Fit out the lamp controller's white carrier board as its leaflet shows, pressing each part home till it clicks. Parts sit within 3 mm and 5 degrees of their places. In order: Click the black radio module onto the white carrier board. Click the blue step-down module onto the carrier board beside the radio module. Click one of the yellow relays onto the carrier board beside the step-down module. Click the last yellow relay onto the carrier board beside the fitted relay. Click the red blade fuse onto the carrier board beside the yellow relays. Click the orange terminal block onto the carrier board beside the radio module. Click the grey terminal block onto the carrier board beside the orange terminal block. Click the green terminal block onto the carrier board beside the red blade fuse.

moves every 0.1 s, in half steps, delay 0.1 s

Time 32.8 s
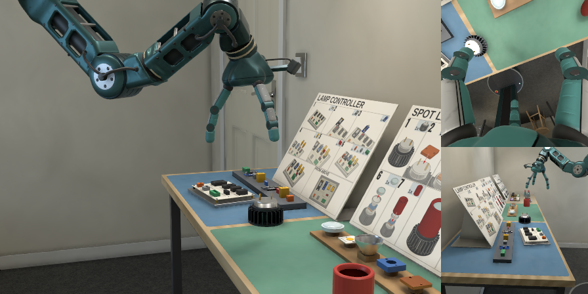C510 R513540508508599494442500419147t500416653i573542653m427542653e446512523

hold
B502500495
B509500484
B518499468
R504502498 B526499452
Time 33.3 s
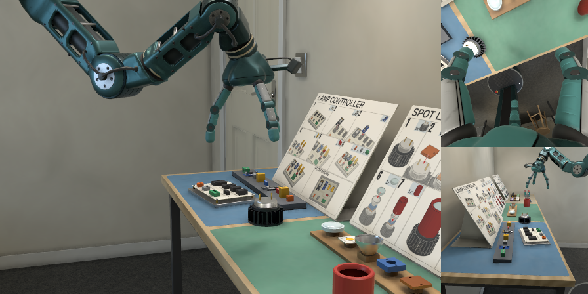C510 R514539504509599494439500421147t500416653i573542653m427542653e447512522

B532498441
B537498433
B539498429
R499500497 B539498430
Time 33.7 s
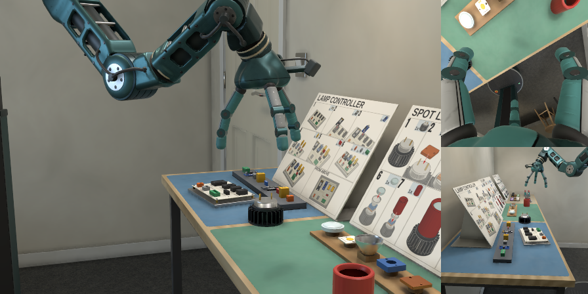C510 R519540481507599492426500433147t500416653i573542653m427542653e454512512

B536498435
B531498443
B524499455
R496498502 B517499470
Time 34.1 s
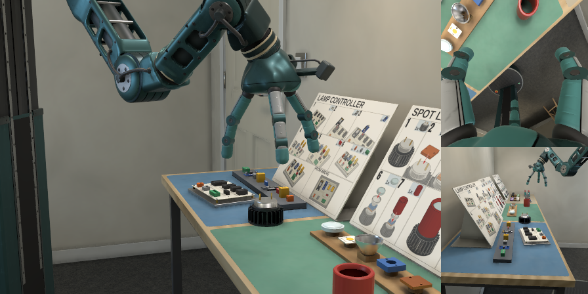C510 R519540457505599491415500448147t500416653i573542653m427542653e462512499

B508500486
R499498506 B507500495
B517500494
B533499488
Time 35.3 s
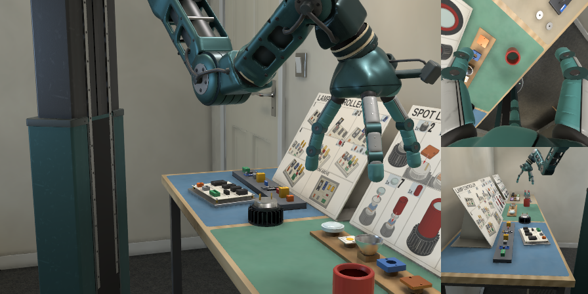C510 R550540429504599491407500462147t500416653i573542653m427542653e499512480

B510499496
hold
hold
hold
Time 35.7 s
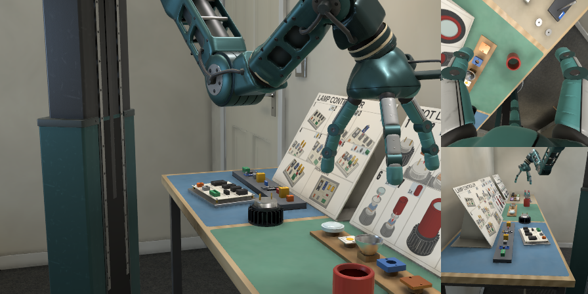C510 R553540428504599491407500463147t500416653i573542653m427542653e504512477

hold
hold
hold
hold
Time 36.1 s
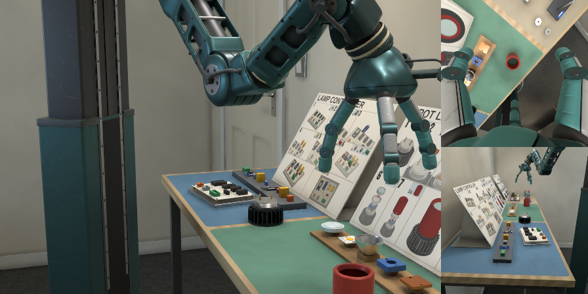C510 R553540427504599491407500463147t500416653i573542653m427542653e504512477

hold
R501506514491490499500t500505500i495497500m505497500 B500500500
R508516530480480498500t500511500i491495500m509495500
R517526551469466498500t500511500i490494500m510494500
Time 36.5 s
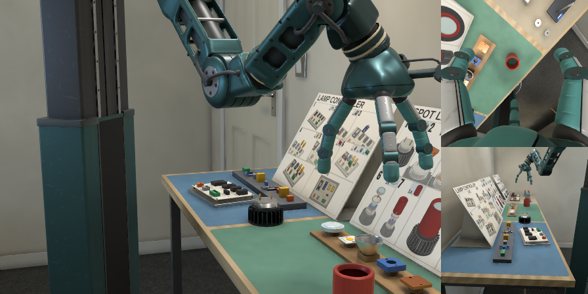C510 R553541430505599484410498457139t500422653i567539653m433539653e503515481

R520532569460452498500t500509500i491495500m509495500
R518536584453440498500t500506500i491495500m509495500
R513536593450434499500t500505500i491495500m509495500
R512534597449430501500t500505500i491495500m509495500
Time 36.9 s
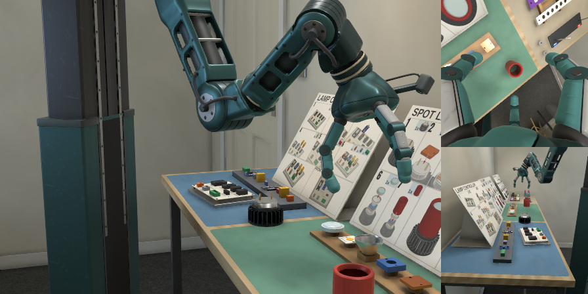C510 R557547444517590460430483431117t500431653i557533653m443533653e500525495

R508532599451428504500t500507500i491495500m509495500
R503528599454428508500t500508500i490494500m510494500
R499524598456428509500t500508500i490494500m510494500
R497520597457426510500t500508500i490494500m510494500
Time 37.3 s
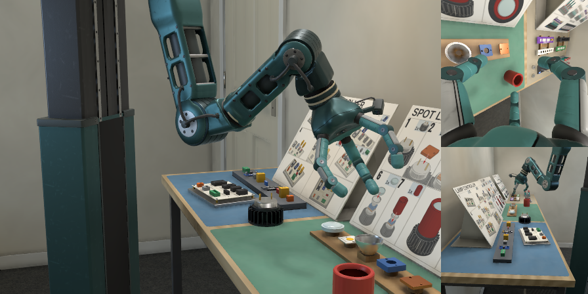C510 R559553464540574445473452416093t500440653i546526653m454526653e489535515

R497518597459424511500t500508500i490494500m510494500
R495516596460424514500t500508500i489494500m511494500
R495516596460424514500t500509500i489494500m511494500
R496514595461424512500t500512500i490494500m510494500
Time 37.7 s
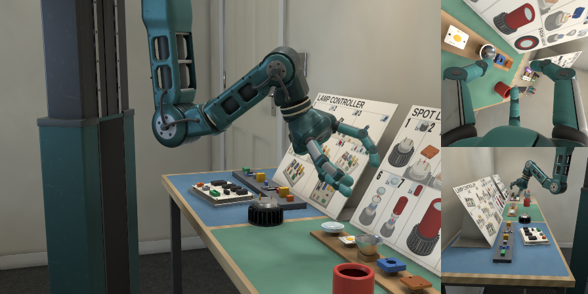C510 R558557488565561455527426438064t500452653i532518653m469518653e473538530

R497512593463422513500t500512500i495497500m505497500
R494510591463422513500t500513499i496498499m504498499
R494510587464426511500t500503499i497498499m503498499
R494508575469434510500t500509497i486492494m514492494
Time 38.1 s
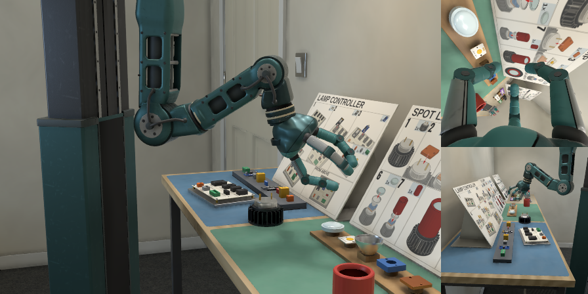C510 R557559506578558476554419479045t500466652i526515652m474515652e465538532

R497506558477448508500t500502500i499500500m501500500
R497504533488470505500t500503501
R500502512t500502502
Rt500508497i491495496m509495496
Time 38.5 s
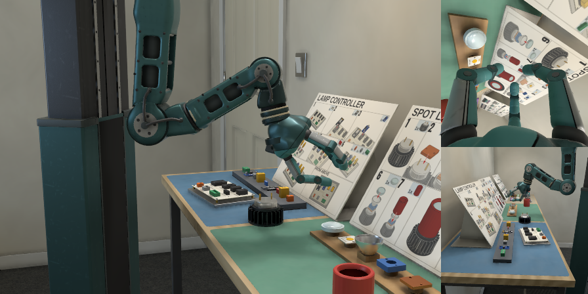C510 R557560517580560493560421509039t500469652i523513652m477513652e461537532

Rt500519492i476486487m524486487
R501500503498496499500t500499500i503502501m497502501
R498502524490478501500
R494504550479456504500
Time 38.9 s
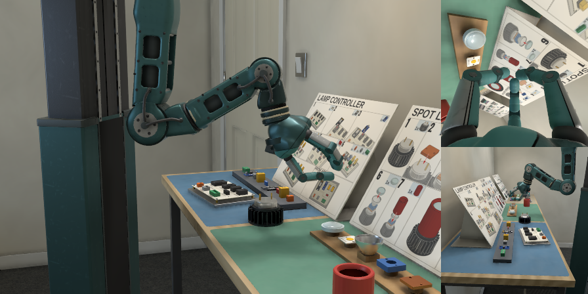C510 R557560519580560497559421515028t500475651i518511650m482511650e460537531

R490506570471436506500
R488510581467424506500t500499501
R487512587465418505500
R486512589463416504500
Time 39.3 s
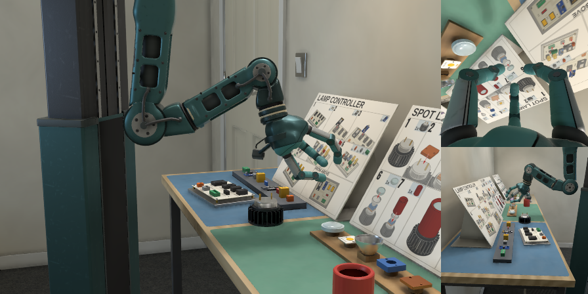C510 R555562534574564519546430555039t500472652i524514652m476514652e459537530

R485512586464414502500
R485514586466414503500
R483516585466416503500
R482518587467414502500
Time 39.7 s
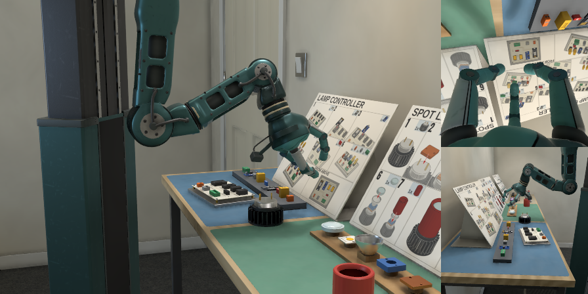C510 R550566555549576543494454589039t500471653i524514652m476514652e462537527

R482520584468414500500
R481522581468414500500
R479522580466414499500
R478524579466414499500
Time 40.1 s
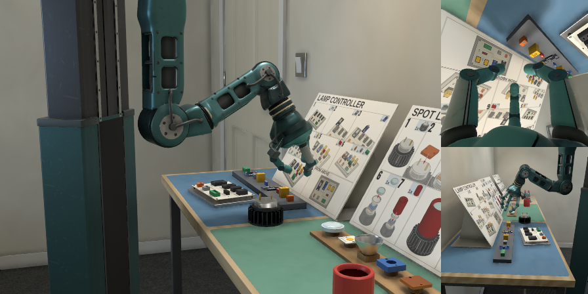C510 R546570571524586546446473579039t500471653i524514652m476514652e468538527

R477524577464416498500
R478524575465416496500
R478524575466416494500
R477522572466418494500
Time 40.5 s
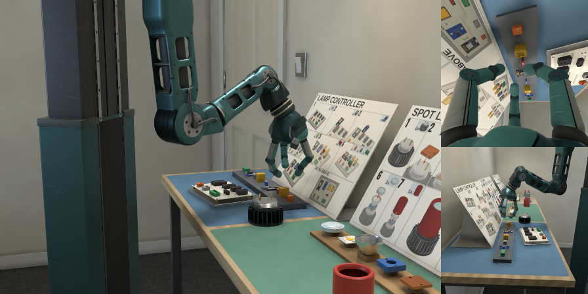C510 R540576589500597525405492529039t500471653i524514652m476514652e478538535

R478520566468422491500
R480518560471430490500
R484514544479448493500
R489508528487468495500
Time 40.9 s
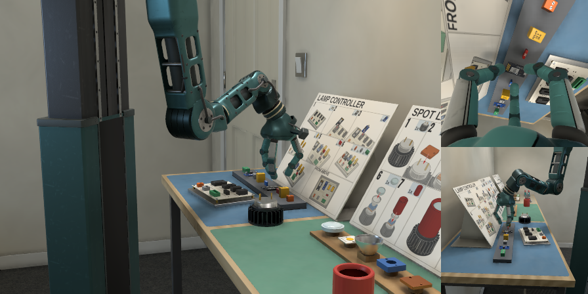C510 R536580601498600504401499484039t500471653i524514652m476514652e481537542

R495504513495484497500
hold
R500500500
hold
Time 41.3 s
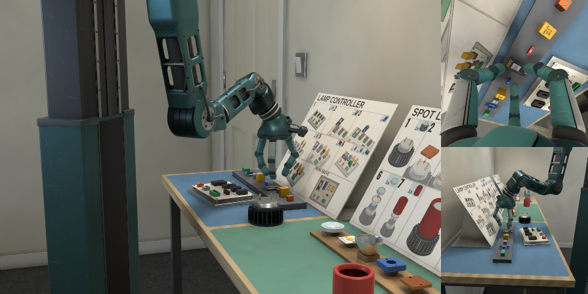C510 R535581603500600500404500473039t500471653i524514652m476514652e482536544

R500502500
R500506500
R499514497
R499520497
R499526497
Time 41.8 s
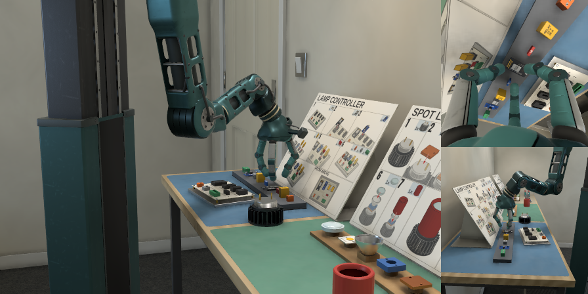C510 R535582603500600500404500473039t500471653i524514652m476514652e482536544

R500526500
R500524500
R500518500
R500512500
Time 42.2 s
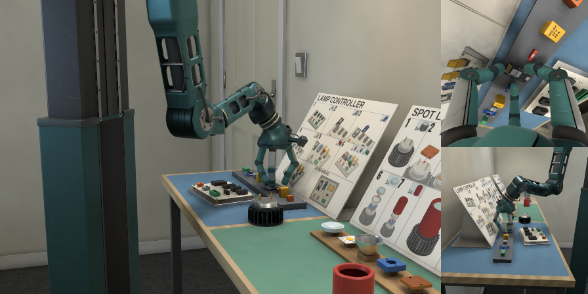C510 R535588603500600500404500473039t500471653i524514652m476514652e481536543

hold
R500500500
Rt500503500i498499500m502499500
Rt500505500i496498500m504498500
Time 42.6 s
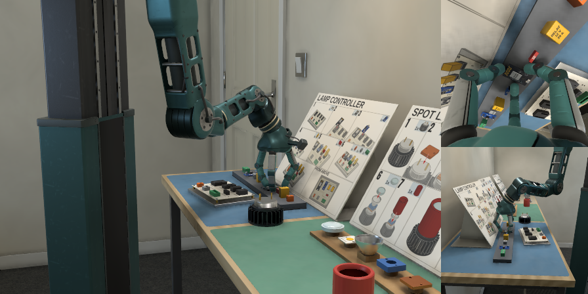C510 R535589603500600500404500473039t500472653i524514652m476514652e481536543

Rt500505500
Rt500501500i496498500m504498500
Ri496498500m504498500
Ri496498500m504498500
Rt500504499i498499499m502499499
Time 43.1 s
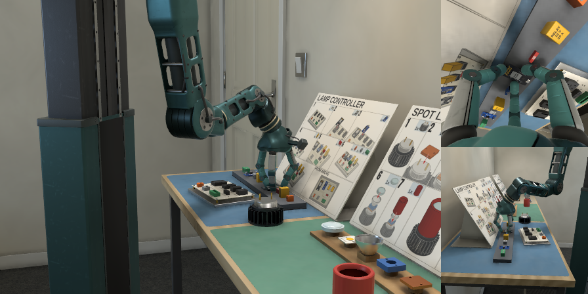C510 R535589603500600500404500473031t500474653i520512653m480511653e481536543

Rt500508497i494497497m506497497
hold
Rt500505498i493496497m507496497
Rt500504499
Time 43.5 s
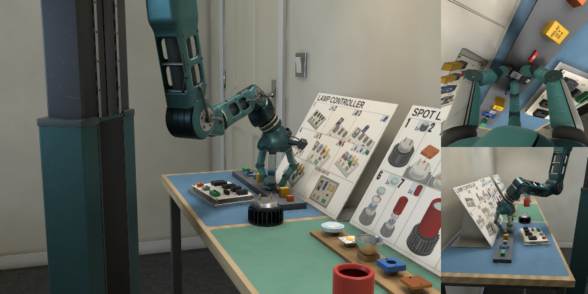C510 R535589603500600500404500473024t500481650i518511651m482510651e481536543

Ri493496497m507496497
Rt500503499i492495496m508495496
R500502500i492495497
R500496500
R500488500
R502478501
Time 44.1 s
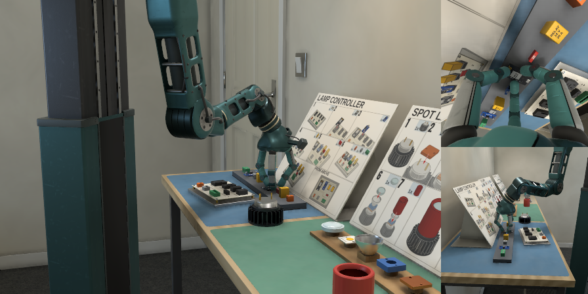C510 R535589603500600500404500474023t500482650i518510652m482510651e481536543

R499470502
R488460505501498498500
R471454511504496498500
R439462522506494497500
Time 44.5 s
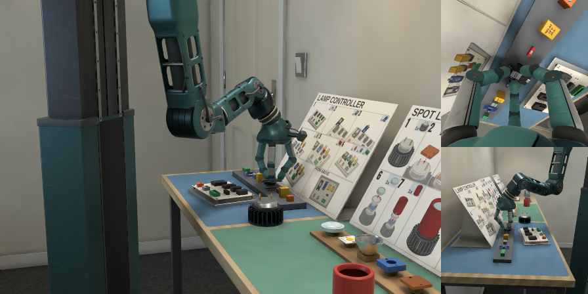C510 R534582603500600501404501473023t500482650i518510652m482510651e481536543

R412476533509490496500
R397496535505488499500
R394510532501488503500
R407516525497490505500
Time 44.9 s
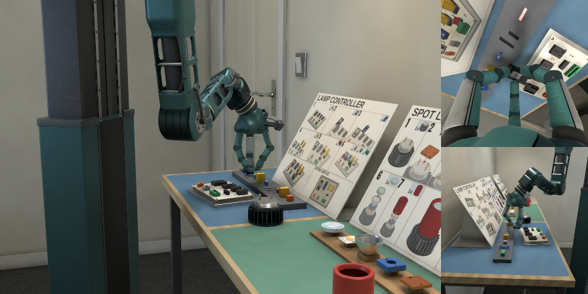C510 R514577610503600506406505466023t500482650i518510652m482510651e475537540

R427516518494490506500
R448512514495492504500
R466510508496494502500
R484506504496498502500
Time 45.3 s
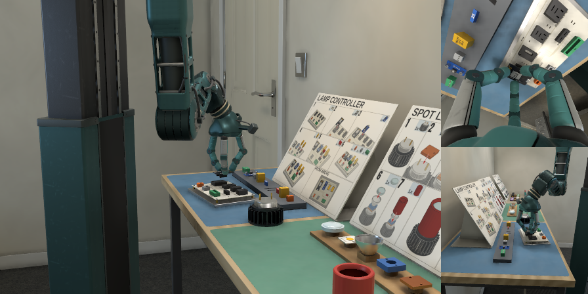C510 R500580614500600503408501460023t500482650i518510652m482510651e474537541

hold
R500500500
hold
R501502498
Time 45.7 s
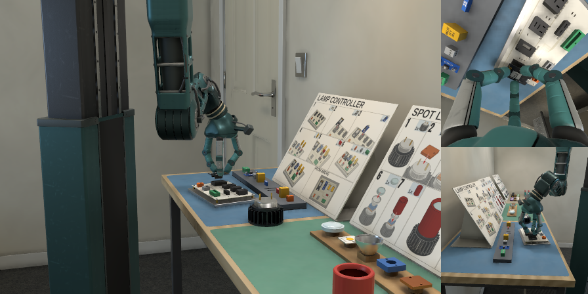C510 R498581614499600501409500459023t500482650i518510652m482510651e474537542

R500506500
R499512502497500498500
R499512502
R502510501
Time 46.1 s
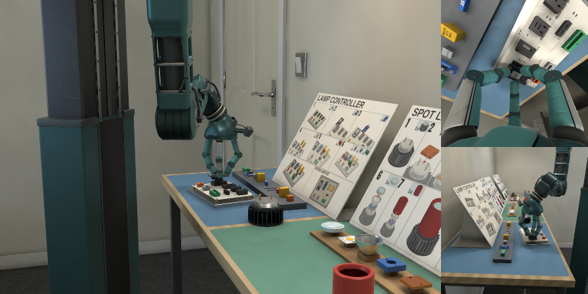C510 R498583614500600500409500459023t500482650i518510652m482510651e474537542

R500510500
R500508500
R500506500
R500508500
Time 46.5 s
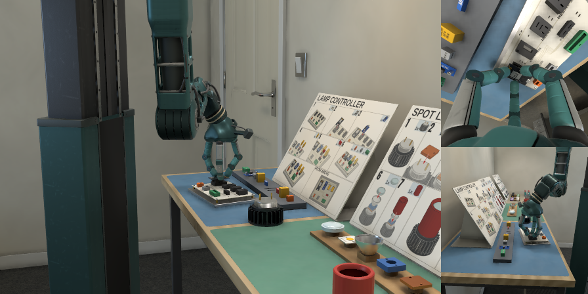C510 R498584614500600500409500459023t500482650i518510652m482510651e474537543

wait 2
R500510500
R500514500
R500518500
R498520499m508495497
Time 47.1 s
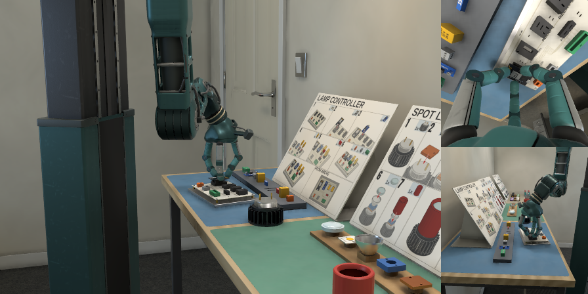C510 R498584614500600500409500459023t500482650i518511651m482510651e474537543

R498522499
R498526499
R498528499
R498528499
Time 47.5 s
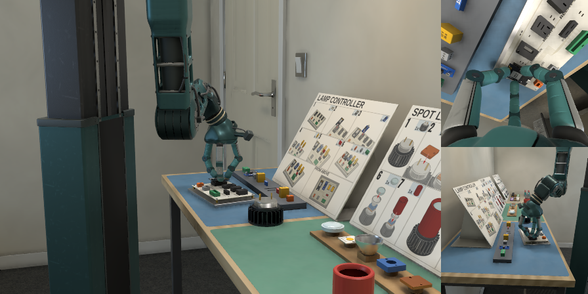C510 R498586614500600500409500459023t500482650i519511651m482510651e474537543

R500524500
hold
hold
R500518500t500511495i481489491m518489491
R500510500t500523487i468481478m531482478
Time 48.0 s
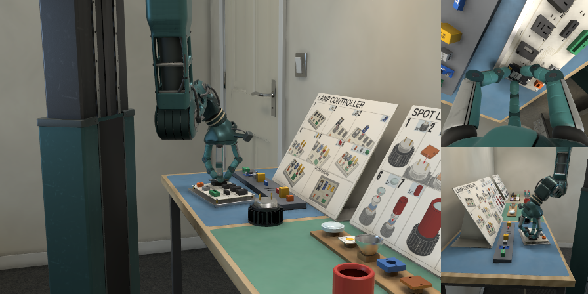C510 R498586614500600500409500459023t500482650i519511651m482510651e474537543

R500506500t500530480i460477466m539477466
R500502500
Rt500522487i468482477m531482478
R498500499t500505497i487493493m512493494
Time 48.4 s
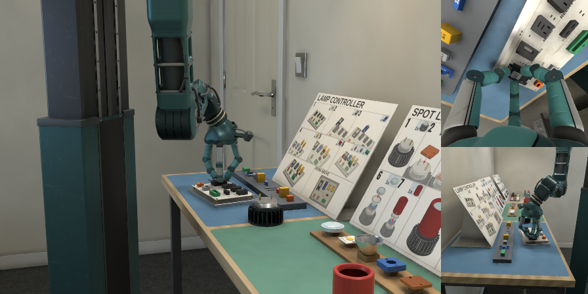C510 R498586614500600499409500459022t500483650i518511651m482510651e474537543

Rt500492502i503501501m497502501
Rt500490502i505503501m494503501
Rt500490503i506503502m493504502
Ri506503501
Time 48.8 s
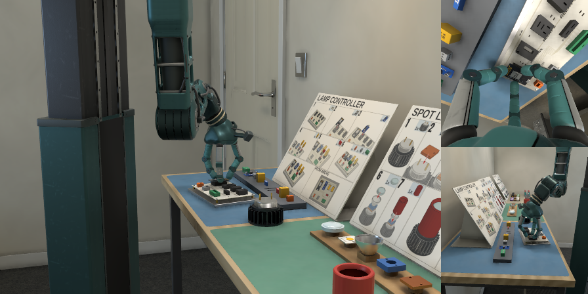C510 R498586614500600499409500459032t500475652i521512652m479512652e474537542

Rt500499500i502501500m498501500
Rt500501500i499500500
Rm501499500
R502498501
R500494500
R500488500
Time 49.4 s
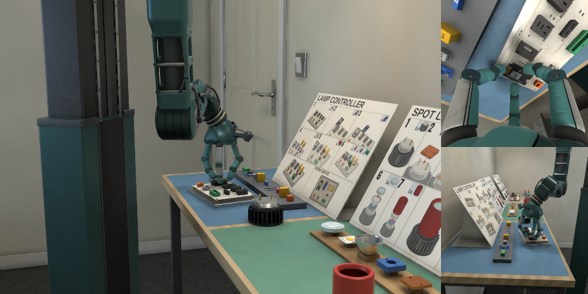C510 R498586614500600499409500459037t500473653i523513653m477513653e474537542

R500482500
R500476500
R500476500
R500482500
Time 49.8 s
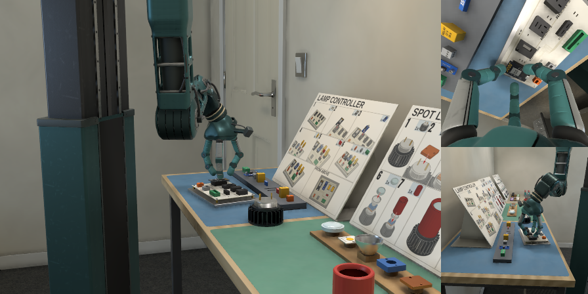C510 R498582614500600500409500459036t500473653i523513653m477513653e474537543

hold
hold
hold
R509496512503496499500t500503499i497498499m503498499
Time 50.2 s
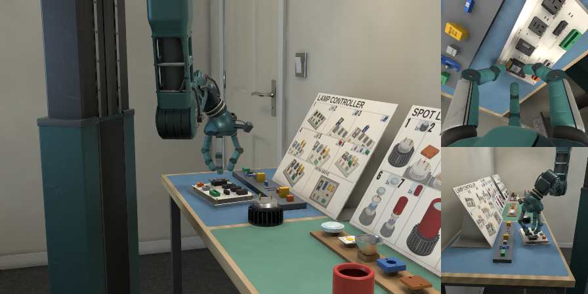C510 R498580614500600500409500459036t500473653i523513653m477513653e474537543

R523494529506494497500t500509497i489494496m511494496
R538492550509492496500t500504499i495497499m504497499
R550494566509490496500t500498501i502501501m498501501
R563496582506486497500
